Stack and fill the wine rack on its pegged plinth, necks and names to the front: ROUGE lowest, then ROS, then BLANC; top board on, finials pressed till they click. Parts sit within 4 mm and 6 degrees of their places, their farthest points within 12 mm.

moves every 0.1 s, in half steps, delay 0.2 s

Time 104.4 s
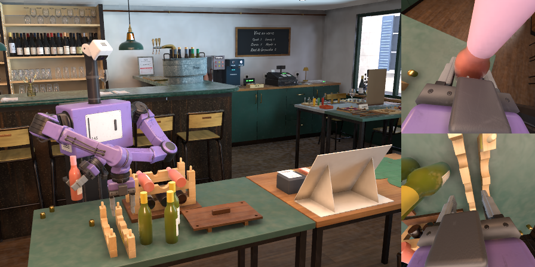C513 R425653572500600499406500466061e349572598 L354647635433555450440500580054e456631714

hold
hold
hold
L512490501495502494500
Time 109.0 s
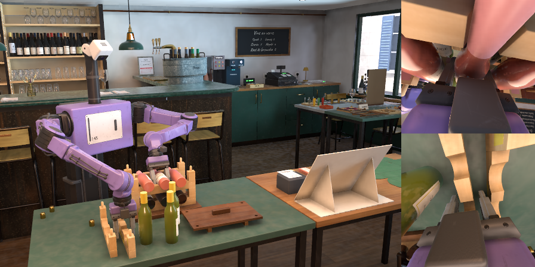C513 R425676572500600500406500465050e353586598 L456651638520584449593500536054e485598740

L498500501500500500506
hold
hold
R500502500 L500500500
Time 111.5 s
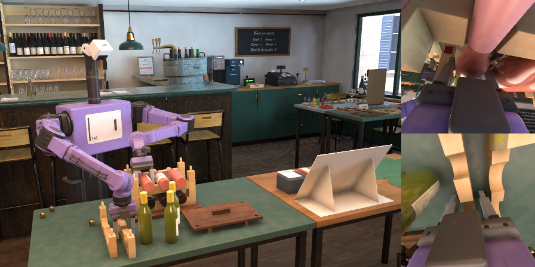C513 R425676572500600500406500465050e353586598 L438650633520584449593500536060e481598725

L500502500
hold
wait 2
L500500500500500500460
L500500500500500500460
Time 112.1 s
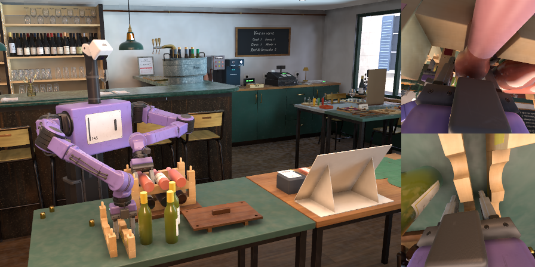C513 R425676572500600500406500465050e353586598 L438651633520584449593500536060e481598725

L500500500500500500460
L500500500500500500490
L500500500500500500490
L500498500500500500490
L500496500
L501496497
L502496495
L502498495
L502500495
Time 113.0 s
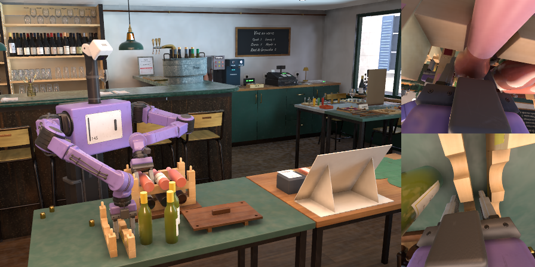C513 R425676572500600500406500465050e353586598 L438651632520584449593500536054e481598725

hold
hold
hold
R500500500500500500460 L500500500500500500510
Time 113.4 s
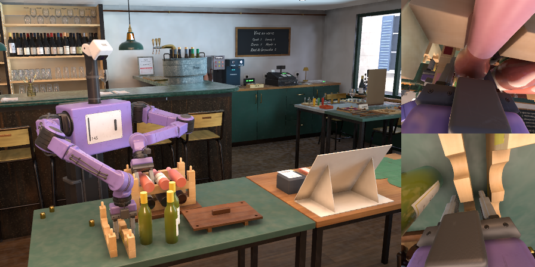C513 R425676572500600500406500465050e353586598 L439651632520584449593500536054e480598725

R500500500500500500460 L500500500500500500507
R500500500500500500467
hold
R500498500 L499498503
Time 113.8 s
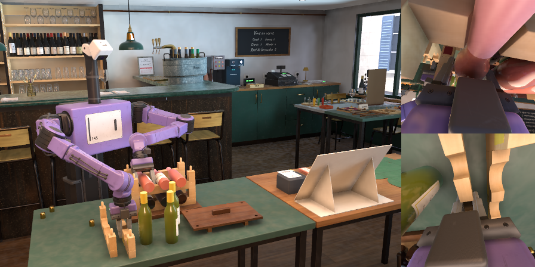C513 R425676572500600500407500464024e353586598 L439651632520584449593500536060e480598725

R500486500 L498488505
R500468500 L497472508e505488506
R500436500 L499446516502500499500e505478506
R500404500 L503422523503500501500e513460516
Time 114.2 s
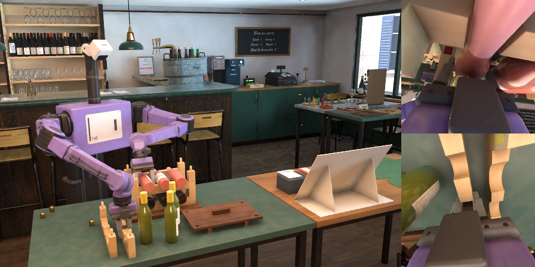C513 R425675572500600500406500465024e353585598 L438650632520584449593500536061e481597725

R498374501 L522404529508500503500e515448524
R497358504500502500500 L543400532514500506500e518440536
R496354513500506500500 L573402532522500509500e518440540
R491362527500514500500 L595410532531500511500
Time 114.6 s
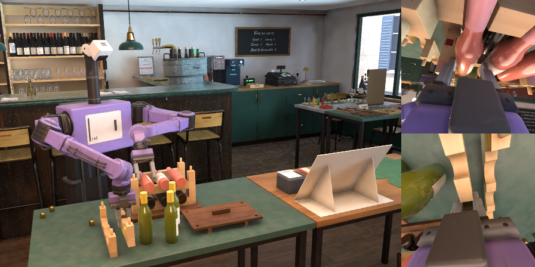C513 R425660572501600500406501465024e349577598 L441638636519585451593500536061e483591728

R483378549501524502500 L610416531533500512500
R475396569501534502500 L619420531536500513500e508452532
R468412586501544502500 L621420530536502513500e502458517
R467424598501550502500 L622420531537502515500
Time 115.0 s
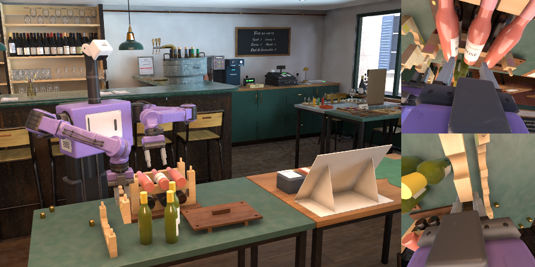C513 R423641578501600500403500474024e344566598 L456625640514593465593499536061e485583734

R468436607500554500500 L622420531537500515500
R472448616503554501500 L622422531535500516500
R479464621502556499500 L614424529534500514500
R485476627503556501500 L604430527531500511500
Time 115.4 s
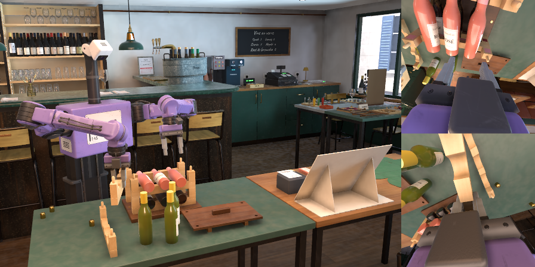C513 R418630592500600499400500499024e336559599 L474613645507598483594500535061e484576735

R490486629501556502500 L584442522525500509500
R494490632501554502500 L562458515519500506500
R503494631500554500500 L539474509
R515494629502554499500
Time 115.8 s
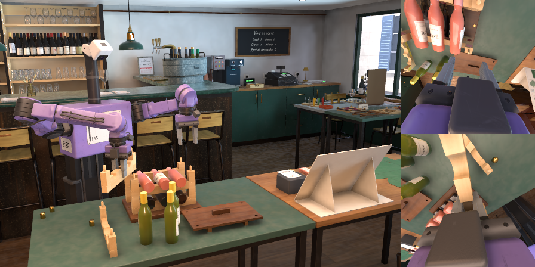C513 R416627611500600500404500528024e335556600 L488604648501600498594500535061e482569731

R530494624502554499500
R545494621502556499500
R554494618502556499500
R561492617500556500500
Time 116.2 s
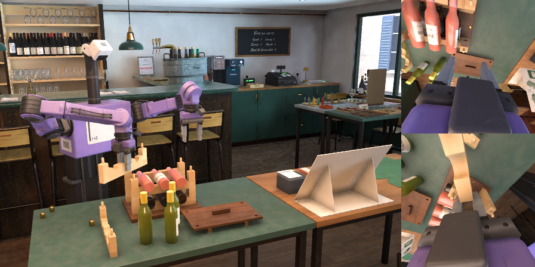C513 R420627629500600500415500553024e342554603 L490602649500600500594500535061e481568730

R568490614500554500500
R572486609500554500500
R579484605502554499500
R583482599502554499500
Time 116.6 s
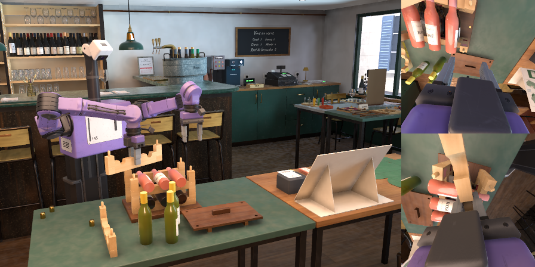C513 R429625646499600499434500575024e356553609 L490602649500600500594500535061e481568730

R581484587502550499500
R572488573501544497500
R553496554501532497500
R536500535501522497500
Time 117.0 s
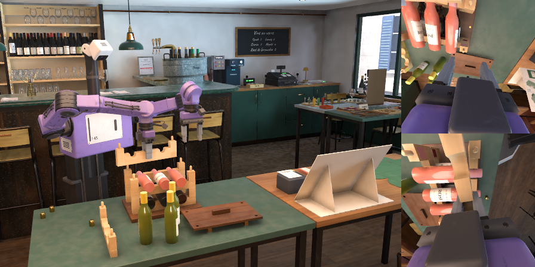C513 R441623659499600500456500590024e370553618 L490602649500600500594500535061e481568730

R519502519
hold
R504500503
hold
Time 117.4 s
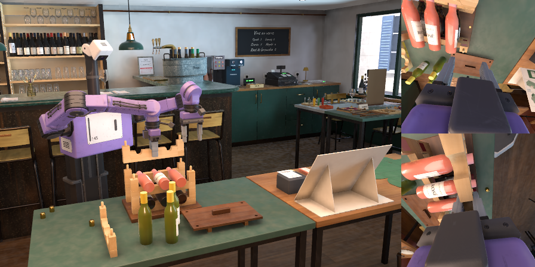C513 R445623664500600500464500593024e374554621 L490602649500600500594500535061e481568730

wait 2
R500504500
R500508500
R500516500
R498520501
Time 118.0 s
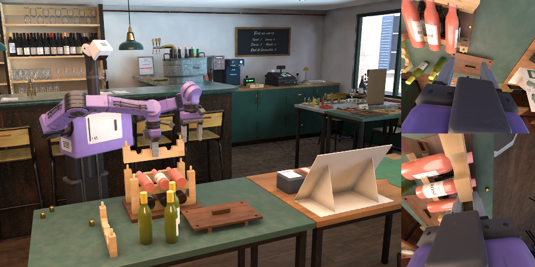C513 R446624664500600500465500594024e375554621 L490602649500600500594500535061e481568730

R498524501
R498526501499500503500e506506503
R498528501e506506503
R500530500
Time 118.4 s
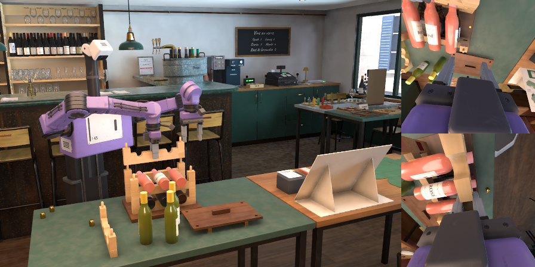C513 R446627664500600500465500594024e375556621 L490602649500600500594500535061e481568730

R500530500
R500526500500500500500
R500518500
R500512500
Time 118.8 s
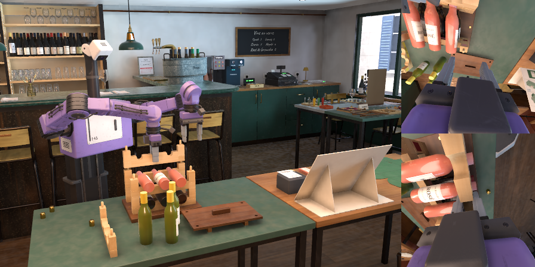C513 R445631664499600500465500594024e376557622 L490602649500600500594500535061e481568730

hold
hold
hold
R500502500500500500540
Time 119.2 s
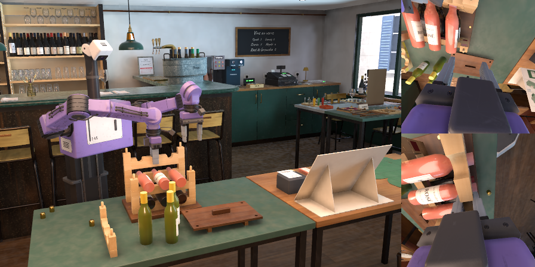C513 R445632664500600500464500593024e376557621 L490602649500600500594500535061e481568730

hold
hold
R500500500
R500498500 L501500502
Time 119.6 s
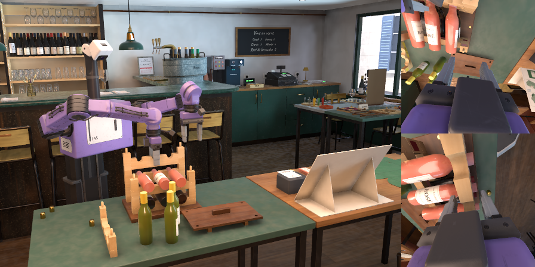C513 R445633664500600500464500593064e376558621 L490602649500600500594500535061e481568730

R500484500 L507500510e505510506
R499468498 L519500519
R495446491500504500500 L540498538
R492430480500508500500 L559498557
R480430456500518500500 L570498570
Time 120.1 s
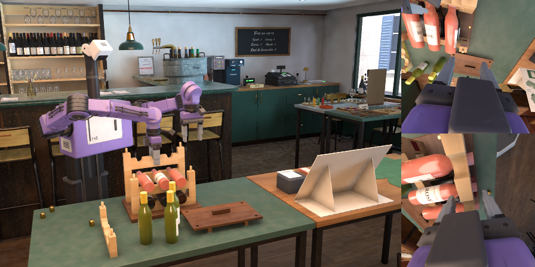C513 R445630664500600500464500593064e376556621 L492602650500600500594500535061e482569731

R471438432500528500500 L573498575
R459456404500540500500 L563498564
R452472385500548500500 L548498549
R446486375499552503500 L531500529
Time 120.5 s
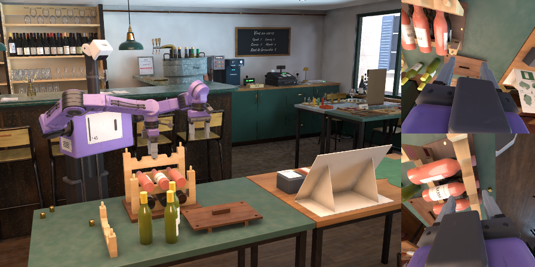C513 R443621658500600500473500596064e369551618 L502602660500600500594500535061e484570740

R445492371499554503500
R444494369498556501500
R445496368500556500500
R444498369500556500500
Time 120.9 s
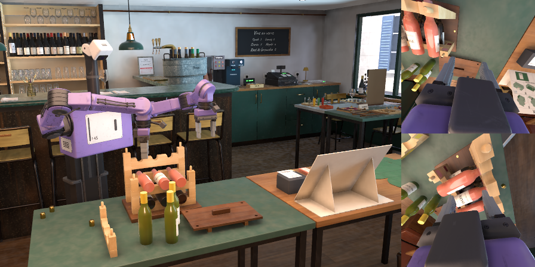C513 R435618640499600500499500600064e356551610 L507602664500600500594500535061e485570742

R444500369500554500500
R445502371498554501500
R447504372498554501500
R450518377498556501500
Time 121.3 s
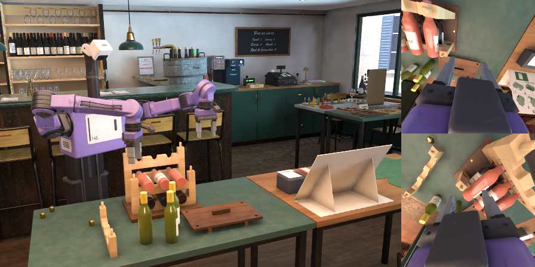C513 R427618620500600500527500596064e344552604 L507602665500600500594500535061e485570742

R452536385500556500500
R455562395500556500500
R458582407500554500500
R462596414498554501500
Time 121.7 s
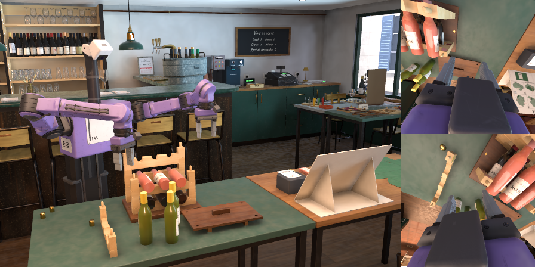C513 R420620602500600500553500585064e336555601 L507602665500600500594500535061e485570742

R464606417498554501500
R465610419498556501500
R466612421500554500500
R468606424500552500500
